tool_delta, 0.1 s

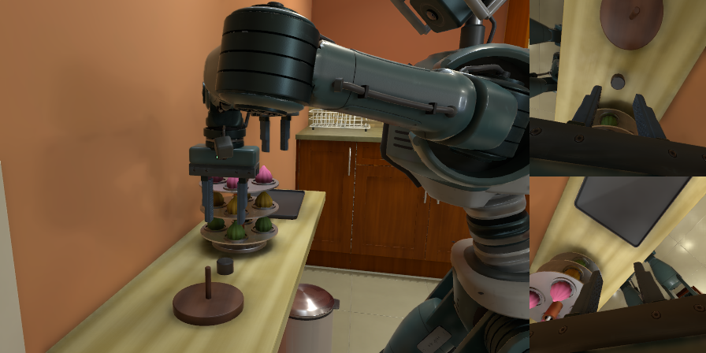R 26 138 986, 0 100 -1, 80 0 60, 46. L -67 217 678, -1 100 1, -99 -1 15, 46. Base. Camera 1188, 0 21 98, 100 -1 0

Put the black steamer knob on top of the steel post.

R519541520499501507500 L492502526500499482500 B500500500
